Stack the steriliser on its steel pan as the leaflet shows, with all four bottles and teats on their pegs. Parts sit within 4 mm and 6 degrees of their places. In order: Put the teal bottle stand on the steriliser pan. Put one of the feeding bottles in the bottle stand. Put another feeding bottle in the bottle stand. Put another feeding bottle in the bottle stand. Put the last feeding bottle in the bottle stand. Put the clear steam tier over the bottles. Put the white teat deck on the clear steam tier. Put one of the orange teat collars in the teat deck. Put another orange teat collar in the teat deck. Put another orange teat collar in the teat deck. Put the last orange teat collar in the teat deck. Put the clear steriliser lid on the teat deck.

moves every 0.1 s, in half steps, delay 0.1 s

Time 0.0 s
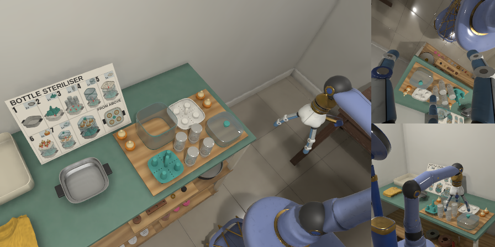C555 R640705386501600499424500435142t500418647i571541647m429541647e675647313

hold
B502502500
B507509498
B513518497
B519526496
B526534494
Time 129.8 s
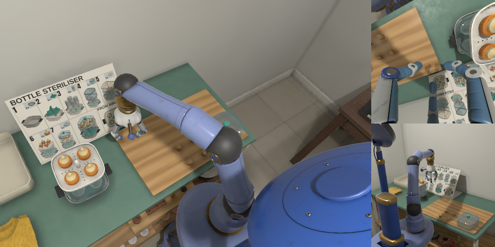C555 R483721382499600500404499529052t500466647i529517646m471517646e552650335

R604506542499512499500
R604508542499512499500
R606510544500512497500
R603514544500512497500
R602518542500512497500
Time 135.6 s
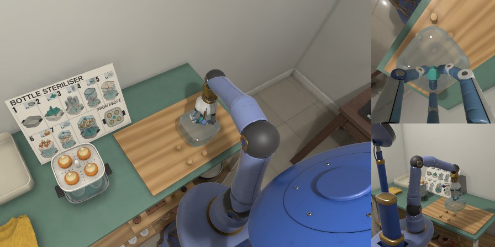C555 R555737413500600501424500565022t500482645i516509645m483510645e573645337

R402460463499502501500
R400458462
R399458460500502500500
R403460462e466504493
R400458462499502501500
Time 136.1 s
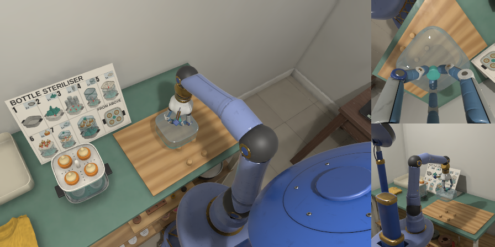C555 R526725402501600501425500567022t500482645i516509645m483510645e571645335

R399458460499502501500
R402460463
R400458462499502501500
R402458463t500524486i469483476m531481476
R403460462499502501500
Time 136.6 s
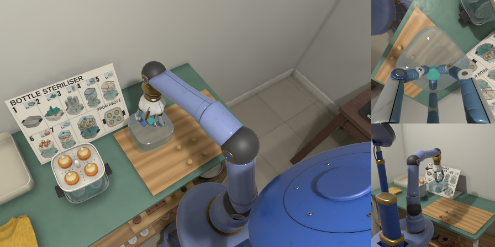C555 R500715391501600501427500568022t500482645i516509645m483510645e558648334

R401460460
R404460463
R416464468
R432472474501502501500
R451480483
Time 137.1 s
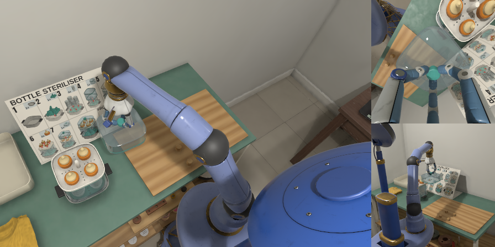C555 R477705382501600500427500569022t500482645i516510645m483510645e541656336

R467486489
R481490494499500501500
R490494496
hold
R499498499
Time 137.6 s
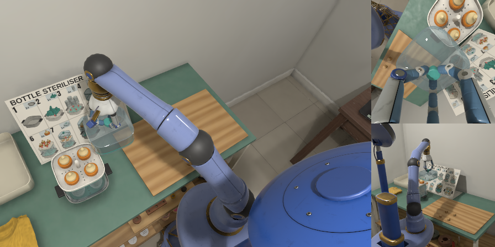C555 R467701378500600501428500569022t500482645i516510645m483510645e534661338

hold
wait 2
B499504500
B498513500
B497522500
R497500497 B496530500
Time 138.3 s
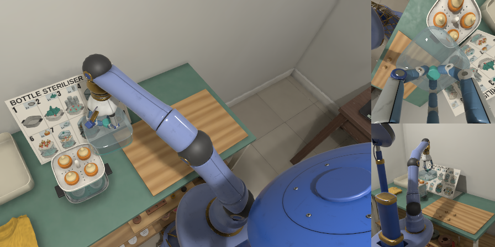C555 R466701378500600500428500569022t500482645i516510645m483510645e532661336

B494536500
B494539500
B494540501
B494540501
B494536500
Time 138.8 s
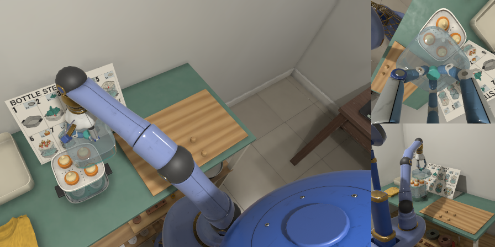C555 R453701365500600500428500569022t500482645i516510645m483510645e519661323

B495530500
Rt500524487m531481475 B497522500
B498513500
hold
hold
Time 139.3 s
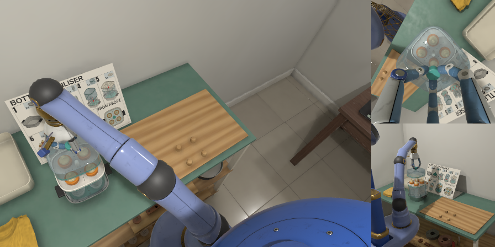C555 R441701354500600501428500569022t500482645i516509645m483509645e509661313

hold
hold
hold
hold
hold
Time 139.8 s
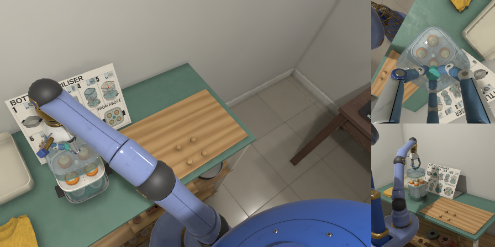C555 R441701353500600500428500569022t500482645i516509645m483509645e509661313

hold
R501508501
R502518504
R503520503
R501516501
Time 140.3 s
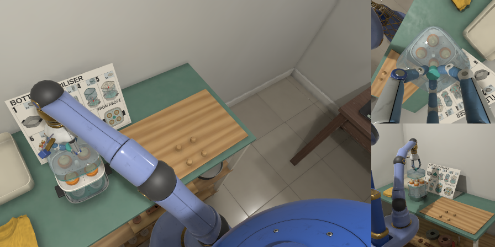C555 R441703354500600500428500569022t500482645i516509645m483509645e509661313

R500510500
R500506500
R500502500
hold
hold
R500512500499498499500
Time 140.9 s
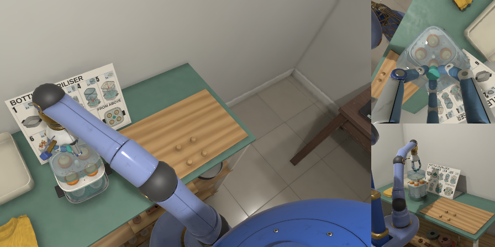C555 R442706354500600500428500569022t500482645i516509645m483509645e510660312

R497528500499496499500
R497544500
R499552499
R500546500
R500534500
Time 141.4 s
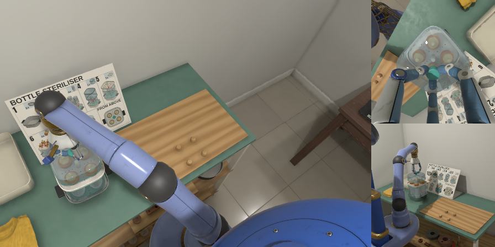C555 R441715354501600500427501568022t500482645i516509645m483509645e510660312

R500524500t499524486i470482477m532481475
R501518499
R500512500
R500508500
hold
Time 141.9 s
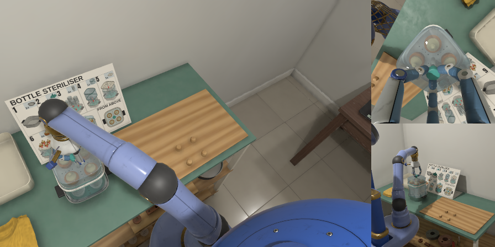C555 R441721354501600500427501568022t500482645i516509645m483509645e510660311

hold
Rt500513494i483490490m518490490
Rt500499500i499500500m501500500
Ri501500500m499500500
Rt500499500i501501500m499500500
Rt500499500i501501500m499501500
Rt500498500i502501500m498501500
Rt500490500i508505500m492505500
Rt500489500i509506500m491506500
Rt500492501i508505501m493504501
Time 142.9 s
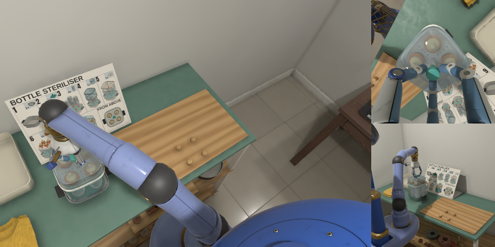C555 R441722354501600500427501568033t500476646i521512646m478512646e510660311

R501500501m497502501
R501490501
R500474500t500499500
R504458498
R511446494
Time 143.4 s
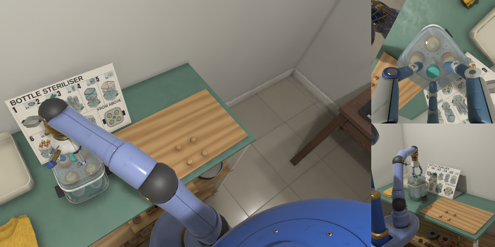C555 R441720354501600500427501568050t500468647i528517647m471516647e510660311

R526448489
R541458481
R558470474
R569478468
R572480468
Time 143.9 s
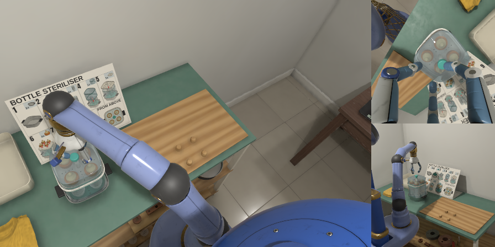C555 R449708350500600500427500568050t500467647i528517647m471516647e519654308

R568482469
R550488477
R534492482
R523494489
R515496495500500500500
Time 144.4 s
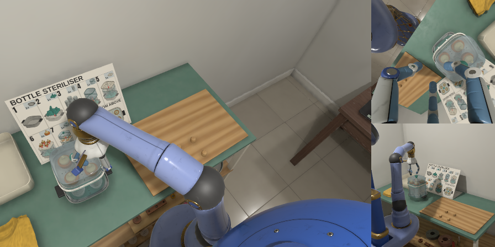C555 R464704344500600500427500568050t500467647i528517647m471516647e536647305

R508498497
hold
hold
hold
hold
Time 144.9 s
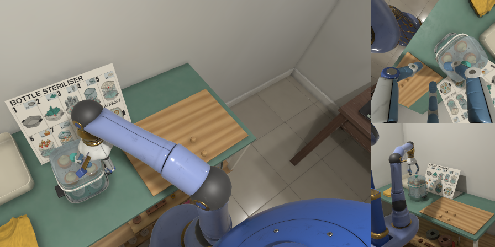C555 R466704343500600500427500568050t500467647i528517647m471516647e539646304

hold
hold
hold
hold
hold
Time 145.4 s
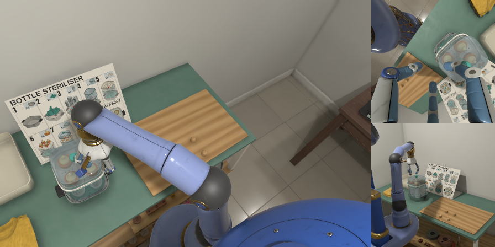C555 R466704343500600500427500568050t500467647i528517647m471516647e539646304

done
